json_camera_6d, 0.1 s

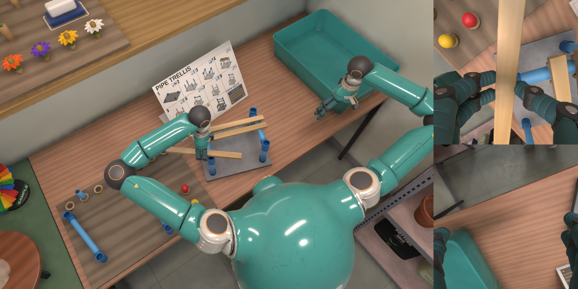R 457 -133 1194, 2 48 88, -96 25 -11, 126, tips 0 -75 146, 12 74 147, -12 74 147. L -50 27 1188, 1 49 87, 9 -87 49, 17, tips 0 17 145, 12 -17 146, -12 -17 146. Base. Camera 2093, -3 -48 -88
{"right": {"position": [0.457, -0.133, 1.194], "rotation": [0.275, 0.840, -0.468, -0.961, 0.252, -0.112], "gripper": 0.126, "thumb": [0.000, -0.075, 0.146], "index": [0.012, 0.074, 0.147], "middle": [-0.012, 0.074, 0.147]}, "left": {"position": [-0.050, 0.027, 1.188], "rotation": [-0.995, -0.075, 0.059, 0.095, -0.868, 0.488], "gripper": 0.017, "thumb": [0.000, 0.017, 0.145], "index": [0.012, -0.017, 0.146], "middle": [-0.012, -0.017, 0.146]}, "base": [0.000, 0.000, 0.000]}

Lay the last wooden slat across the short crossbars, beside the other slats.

{"right": {"position": [0.458, -0.133, 1.194], "rotation": [0.275, 0.840, -0.467, -0.961, 0.251, -0.113], "gripper": 0.126, "thumb": [0.000, -0.075, 0.146], "index": [0.012, 0.074, 0.147], "middle": [-0.012, 0.074, 0.147]}, "left": {"position": [-0.003, -0.001, 1.192], "rotation": [-1.000, 0.026, 0.009, -0.019, -0.874, 0.485], "gripper": 0.003, "thumb": [0.000, 0.000, 0.138], "index": [0.012, -0.001, 0.140], "middle": [-0.012, -0.004, 0.141]}, "base": [0.000, 0.000, 0.000]}
